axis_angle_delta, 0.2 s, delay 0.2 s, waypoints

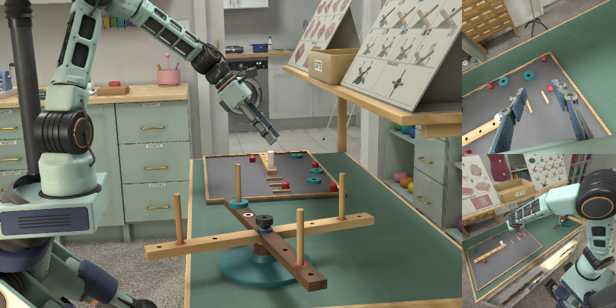R 557 190 905, 61 -18 -77, -27 -96 1, 58. Base. Camera 336 -1324 1204, 7 97 -22, 100 -8 -4

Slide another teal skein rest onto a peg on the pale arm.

position: 4.6 9.2 -2.8; rotation: -0.05 -0.37 0.93 9.0
base: 0.1 0.1 -0.1
